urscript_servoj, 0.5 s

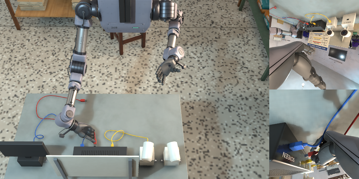R joints 26 10 60 63 -80 131, 595 -179 47, 60 80 -8, -44 24 -87, 0, tips 10 37 123, 21 57 125, 5 45 63, -12 43 56, -28 40 51. L joints -49 17 134 -35 18 -86, 336 251 335, 86 10 50, -36 82 45, 96, tips 15 12 123, 26 -105 124, 5 -106 125, -16 -106 122, -40 -102 103. Torso joints 529. Base. Camera 1348 51 1605, -59 0 -81, -1 100 1
servoj([0.4536, 0.1762, 1.0508, 1.1030, -1.3902, 2.2836]) # right
rq_move(255) # right
set_thumb([0.010, 0.037, 0.123]) # right
set_index([0.021, 0.057, 0.125]) # right
set_middle([0.005, 0.045, 0.063]) # right
set_ring([-0.012, 0.043, 0.056]) # right
set_little([-0.028, 0.040, 0.051]) # right
servoj([-0.8471, 0.2927, 2.3469, -0.6060, 0.3069, -1.4983]) # left
rq_move(0) # left
set_thumb([0.015, 0.012, 0.123]) # left
set_index([0.026, -0.105, 0.124]) # left
set_middle([0.005, -0.106, 0.125]) # left
set_ring([-0.016, -0.106, 0.122]) # left
set_little([-0.040, -0.102, 0.103]) # left
set_torso([0.529])
set_base([0.000, 0.000, 0.0000])

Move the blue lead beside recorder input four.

servoj([0.5135, 0.1832, 0.9437, 1.1384, -1.4109, 2.2963]) # right
set_thumb([0.018, 0.060, 0.114]) # right
set_index([0.019, 0.033, 0.113]) # right
set_middle([0.005, 0.044, 0.063]) # right
servoj([-0.8485, 0.2933, 2.3475, -0.6044, 0.3069, -1.4999]) # left
set_base([0.000, 0.000, 0.0001])
